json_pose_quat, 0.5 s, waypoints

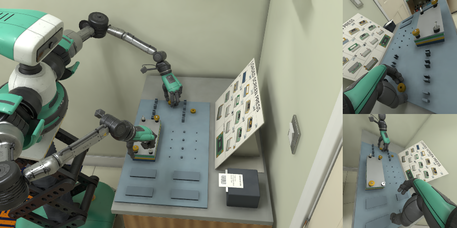R 469 -139 181, 0 -1 -100, 64 77 -1, 60, tips 15 9 124, 23 84 125, 6 84 125, -10 40 66, -21 39 60. L 520 330 24, -1 0 -100, -65 76 1, 33, tips 16 -23 125, 24 -71 126, 6 -71 125, -10 -41 66, -21 -39 59. Base. Camera 680 -966 1080, -9 75 -66, 99 10 -2
{"right": {"position": [0.469, -0.139, 0.181], "rotation": [0.001, -0.339, -0.941, 0.004], "gripper": 0.060, "thumb": [0.015, 0.009, 0.124], "index": [0.023, 0.084, 0.125], "middle": [0.006, 0.084, 0.125], "ring": [-0.010, 0.040, 0.066], "little": [-0.021, 0.039, 0.060]}, "left": {"position": [0.520, 0.330, 0.024], "rotation": [0.004, 0.344, -0.939, -0.001], "gripper": 0.033, "thumb": [0.016, -0.023, 0.125], "index": [0.024, -0.071, 0.126], "middle": [0.006, -0.071, 0.125], "ring": [-0.010, -0.041, 0.066], "little": [-0.021, -0.039, 0.059]}, "base": [0.000, 0.000, 0.000]}

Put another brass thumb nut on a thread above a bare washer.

{"right": {"ring": [-0.010, 0.040, 0.065]}, "left": {"position": [0.520, 0.330, 0.022], "rotation": [0.004, 0.344, -0.939, 0.003], "gripper": 0.021, "thumb": [0.015, -0.029, 0.125], "index": [0.024, -0.063, 0.126], "middle": [0.006, -0.065, 0.125]}, "base": [0.000, 0.000, -0.001]}
